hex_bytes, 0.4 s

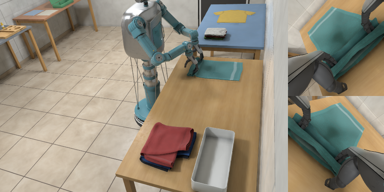R 249 1124 1894, -39 90 16, 84 43 -35, 70, tips 15 8 124, 21 92 125, 4 95 125. L 321 1124 2068, -39 91 16, -84 -42 35, 71, tips 15 -7 124, 21 -91 124, 4 -95 124. Base. Camera 1971, -8 58 81, 99 13 0

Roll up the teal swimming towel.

80378E7FA5BD7F88045908008008008007D47FF8017C58067FF8777FBA407FA7FB57A800800800800825807800841806800800800
